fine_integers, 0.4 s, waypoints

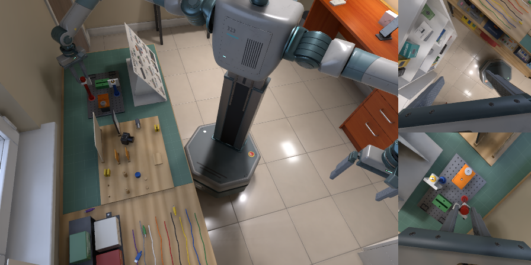R 365 -751 938, 0 0 -100, 98 -21 0, 37. L 433 531 1218, 0 0 -100, 0 -100 0, 128. Base. Camera 930 214 1928, -49 -23 -84, -48 87 5
36465,-75081,93813,24464,19679,20,3682,43289,53137,121830,31413,4,-38,12800,0,0,0

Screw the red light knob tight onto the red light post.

36526,-75135,93811,30608,7021,-5,0,43284,53133,121837,31414,4,-42,12800,13,12,2
